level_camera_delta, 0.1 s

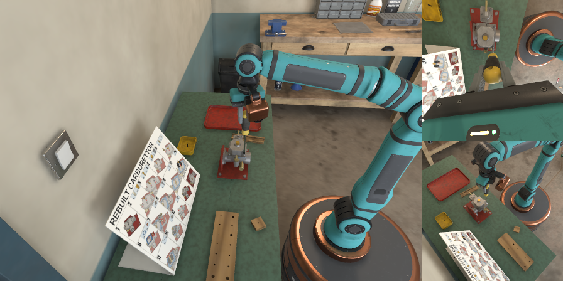R 102 579 765, 1 100 0, 99 -1 17, 31. Camera 871, -3 66 75, 100 4 0

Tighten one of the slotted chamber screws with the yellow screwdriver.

R500500500500500500491
